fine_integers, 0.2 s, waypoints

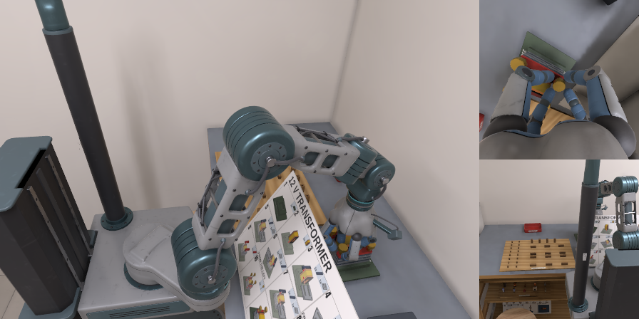R 542 -41 101, 0 0 -100, -98 22 0, 33, tips 0 -26 158, 26 0 157, 0 26 157, -25 0 157. Base. Camera 186 -508 764, 13 79 -60, 99 -15 2
54222,-4115,10117,-19655,24470,25,3262,0,-2574,15756,2579,0,15744,0,2589,15716,-2501,0,15698,0,0,0

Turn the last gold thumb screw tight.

54245,-4103,10182,-19648,24500,33,3269,0,-2595,15763,2546,0,15763,0,2543,15729,-2538,0,15712,6,0,3
